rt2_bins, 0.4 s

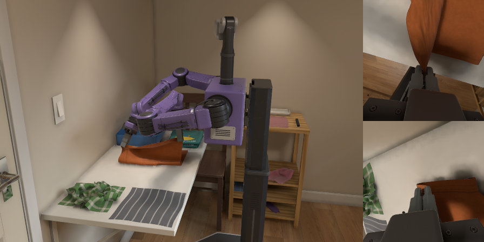R 580 -8 864, 31 44 -85, 0 -89 -46, 6. L 280 -44 907, -18 19 -97, 0 -98 -20, 8. Base. Camera -61 1535 1526, 20 -93 -31, -98 -21 0

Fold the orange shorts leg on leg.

0 128 117 118 140 127 128 236 127 106 107 138 128 128 237 128 128 128
